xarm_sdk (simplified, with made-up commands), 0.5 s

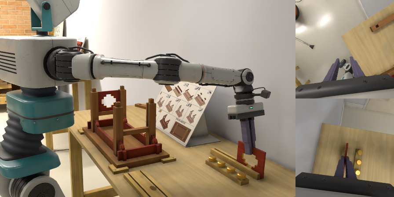R 507 -650 84, -7 -25 -97, -96 28 0, 7. L 309 420 159, 0 0 -100, 77 -64 0, 43. Base. Camera -432 -1102 494, 68 70 -22, 72 -69 1
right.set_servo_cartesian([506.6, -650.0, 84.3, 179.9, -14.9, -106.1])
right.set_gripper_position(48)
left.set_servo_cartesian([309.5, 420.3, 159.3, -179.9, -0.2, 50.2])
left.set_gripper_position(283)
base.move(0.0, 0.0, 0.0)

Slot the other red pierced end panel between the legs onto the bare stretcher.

right.set_servo_cartesian([524.9, -611.3, 145.4, 183.1, -10.9, -113.4])
right.set_gripper_position(0)
